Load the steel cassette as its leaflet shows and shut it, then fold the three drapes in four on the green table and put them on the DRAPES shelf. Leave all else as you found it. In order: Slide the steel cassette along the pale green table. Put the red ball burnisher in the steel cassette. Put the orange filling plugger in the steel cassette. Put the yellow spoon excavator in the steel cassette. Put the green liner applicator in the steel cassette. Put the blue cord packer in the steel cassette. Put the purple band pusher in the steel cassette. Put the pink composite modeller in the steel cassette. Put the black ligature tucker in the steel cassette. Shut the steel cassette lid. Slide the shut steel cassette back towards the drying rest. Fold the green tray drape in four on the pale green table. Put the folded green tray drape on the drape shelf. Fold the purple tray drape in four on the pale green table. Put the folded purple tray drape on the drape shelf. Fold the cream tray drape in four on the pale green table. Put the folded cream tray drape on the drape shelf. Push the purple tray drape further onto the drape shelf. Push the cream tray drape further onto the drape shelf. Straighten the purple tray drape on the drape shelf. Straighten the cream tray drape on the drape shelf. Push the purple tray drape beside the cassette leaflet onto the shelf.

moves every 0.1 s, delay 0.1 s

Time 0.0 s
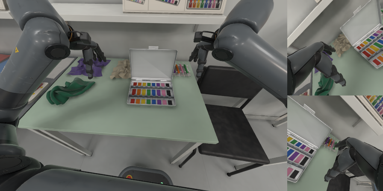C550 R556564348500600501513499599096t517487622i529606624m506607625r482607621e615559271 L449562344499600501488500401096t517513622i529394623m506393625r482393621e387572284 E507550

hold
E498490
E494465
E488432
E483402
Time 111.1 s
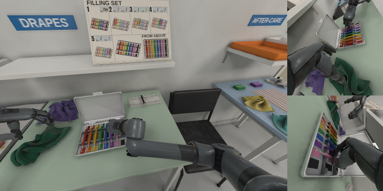C538 R461626336492586550403482514000t516536623i524557624m506545564r486543557e574606290 L377601320500600500427500432094t517509623i529398625m506398625r482398621e372573221 E492538

Rt501503499i499497499
R501501500t500499500i500501500
Rt500499500i500501500
Rt500498500i500502500
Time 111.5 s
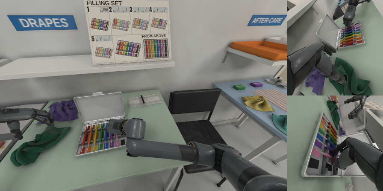C538 R461626336492586550403482514000t516535623i525558625m506545564r486543557e574606290 L377601320500600500427500432094t517509623i529398625m506398625r482398621e372573221 E492538

hold
hold
hold
Ri500501500
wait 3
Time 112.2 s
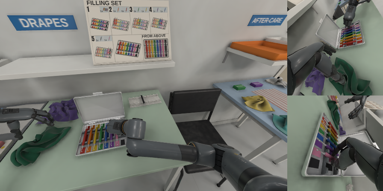C538 R461626336492586549403482514002t516533623i525560624m506545564r486543557e574606290 L377601320500600500427500432094t517509623i529398625m506398625r482398621e372573221 E492538

R500497500
R500493500
R500488500t500499500m500499503r500499502
R501484501t501498500i500501500m500500506r500498506
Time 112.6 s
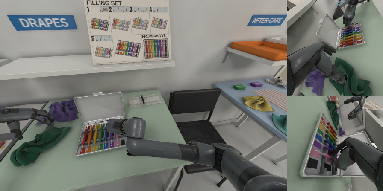C538 R461624336492586550403482514003t516533623i525560625m506545564r486543557e574605291 L377601320500600500427500432094t517509623i529398625m506398625r482398621e372573221 E492538

R508483503m500500506r500497507
R516484505m500500506r500498506
R529487510m500500505r500499504
R541490514m500500504r500500503
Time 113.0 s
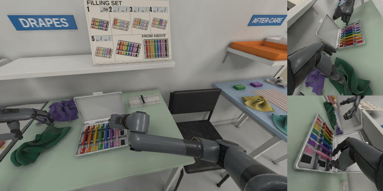C538 R466617338491586550403482514005t517531623i525561625m506544571r487540564e577602292 L377601320500600500427500432094t517509623i529398625m506398625r482398621e372573221 E492538

R545493519m500500503
R543495523
R537498530t500500501
R532500537500499500500
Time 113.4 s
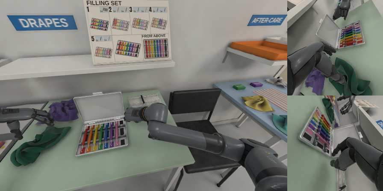C538 R485615347491586550403482514005t517531623i525561625m506544575r487540566e593595289 L377601320500600500427500432094t517509623i529398625m506398625r482398621e372573221 E492538

R529501540
R527501542500499500500
R521502544
R514502547500499500500
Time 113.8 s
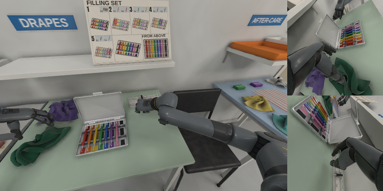C538 R497615364490586550402482512005t517531624i525561625m506544575r487540566e600585289 L377601320500600500427500432094t517509623i529398625m506398625r482398621e372573221 E492538

R506503548
R501504549
R498505549
R497506547
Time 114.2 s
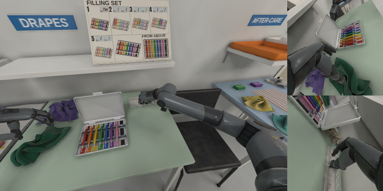C538 R500617386490587549402482511005t517531624i525561625m506544575r487540566e594580298 L377601320500600500427500432094t517509623i529398625m506398625r482398621e372573221 E492538

R497508540
R497509533
R497508524
R497506517
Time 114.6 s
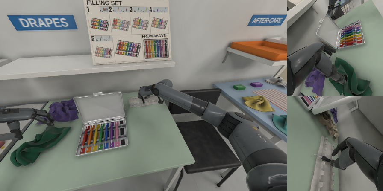C538 R498620402489587549402482511005t517531624i525561625m506544575r487540566e581579306 L377601320500600500427500432094t517509623i529398625m506398625r482398621e372573221 E492538

R499504508
R500501502
hold
R500500500
hold
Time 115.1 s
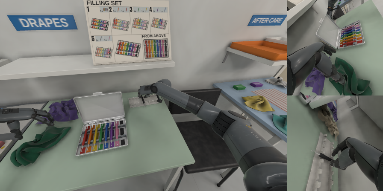C538 R498621405490587549402482511005t517531624i525561625m506544575r487540566e577579308 L377601320500600500427500432094t517509623i529398625m506398625r482398621e372573221 E492538

Rt500498500i500502501
R500502500
R499504500
R499506500
R500506500
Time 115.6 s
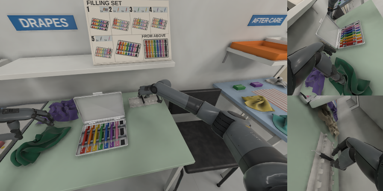C538 R497622405490587549402482511007t517530624i525563625m506544575r487540566e576579308 L377601320500600500427500432094t517509623i529398625m506398625r482398621e372573221 E492538

R501506500
R500505500
R500504500
R500503500
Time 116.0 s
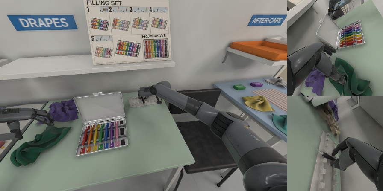C538 R497625405490587549402482511008t517530624i525563626m506544575r487540566e576580308 L377601320500600500427500432094t517509623i529398625m506398625r482398621e372573221 E492538

R500502500
hold
hold
Rt500503500i500497500
Rt500507500i499493500
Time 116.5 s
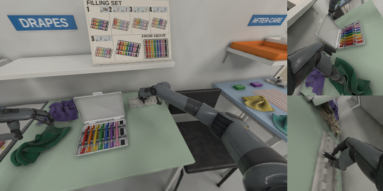C538 R497626406490587549402482511008t517530624i525563626m506544575r487540566e576581308 L377601320500600500427500432094t517509623i529398625m506398625r482398621e372573221 E492538

Ri499493499
Rt500506499i499492499
Rt501503499i500495499
Rt501507497i499492497m500500499r500500499
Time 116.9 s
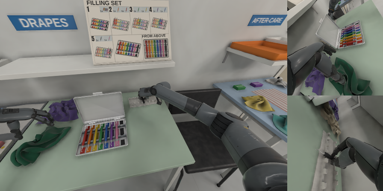C538 R497626406490587549402482511000t516534624i524558626m506544575r487540566e576581308 L377601320500600500427500432094t517509623i529398625m506398625r482398621e372573221 E492538

Rt502511496i499489495m500500497r500500497
Rt502512496i499488495
Rt502511497i499490496m500500497r500500497
Rt502507499i499493498m500500497r500500497
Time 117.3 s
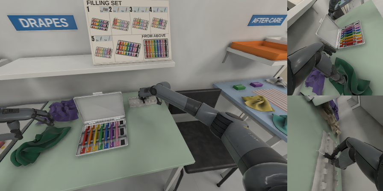C538 R497626406490587549402482511000t516535623i524557625m506544573r487540564e576581308 L377601320500600500427500432094t517509623i529398625m506398625r482398621e372573221 E492538

Rt502505499i499495498m500500497r500500497
Rm500500497
Rm500500497r500501498
hold
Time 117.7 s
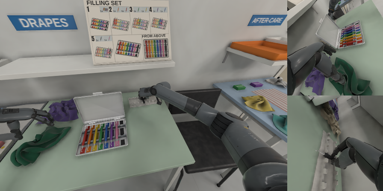C538 R497626406490587549402482511000t516535624i524557625m506544569r487540561e576581308 L377601320500600500427500432094t517509623i529398625m506398625r482398621e372573221 E492538

hold
hold
hold
R500497500
R500495500
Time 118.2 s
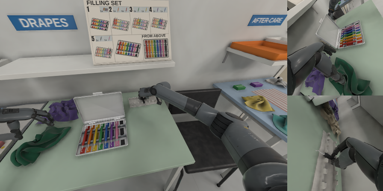C538 R497626406490587549402482511000t516535624i524557625m506544567r487541560e576581308 L377601320500600500427500432094t517509623i529398625m506398625r482398621e372573221 E492538

R500492500
R501491500
R501493500
hold
